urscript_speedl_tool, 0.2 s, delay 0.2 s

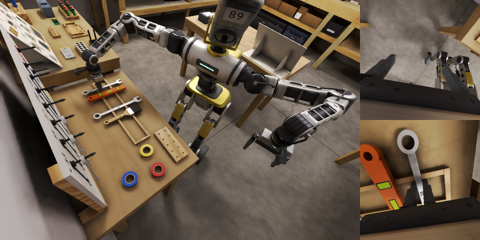R -385 743 757, 0 100 0, -64 0 77, 14. L 413 549 280, 0 100 0, -82 0 58, 110. Base. Camera 760, 12 79 60, 99 -16 0

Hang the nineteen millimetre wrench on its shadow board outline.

speedl(in_tool([0.030, -0.073, -0.162, 0.01, 0.39, 0.00]), a=5) # right
rq_move(255) # right
speedl(in_tool([0.000, 0.000, 0.000, 0.00, 0.00, 0.00]), a=5) # left
rq_move(0) # left
set_base([0.000, 0.000, 0.00])
